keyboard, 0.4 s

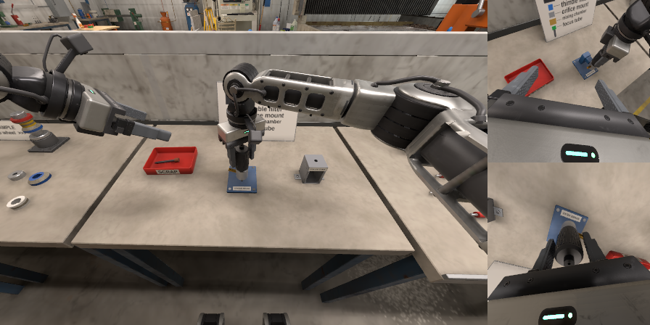R -5 325 344, 0 100 0, -85 -1 -53, 52. L -207 196 317, 51 67 54, 72 0 -69, 110. Base. Head 0 45. Camera 453, 0 71 71, 100 0 0

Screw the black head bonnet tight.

R> e30 x46
